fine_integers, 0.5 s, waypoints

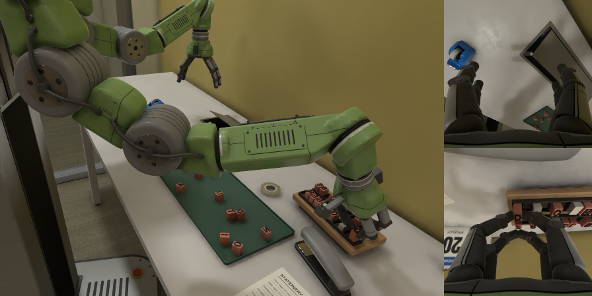R 646 -311 74, 45 9 -89, -21 98 0, 7, tips 18 -11 145, 18 12 146, -18 5 143, -18 -5 143. L 409 421 162, 0 0 -100, 86 -50 0, 126, tips 18 74 147, 18 -74 147, -18 -74 147, -18 74 147. Base. Camera 233 -717 504, 21 85 -48, 98 -21 6
64563,-31092,7400,-2753,26525,664,707,1836,-1136,14511,1842,1171,14581,-1842,479,14279,-1842,-460,14292,40935,42117,16151,-27219,-15676,20,12610,1842,7400,14658,1842,-7406,14655,-1842,-7406,14655,-1842,7407,14654,0,0,0

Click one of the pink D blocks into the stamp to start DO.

64625,-31071,8371,-2751,26505,672,0,1842,1615,12851,1842,-2868,11882,-1842,-2650,12033,-1842,2690,12044,40910,42125,16175,-27223,-15678,17,12610,1842,7400,14657,1842,-7406,14654,-1842,-7406,14654,-1842,7408,14653,2,-3,0
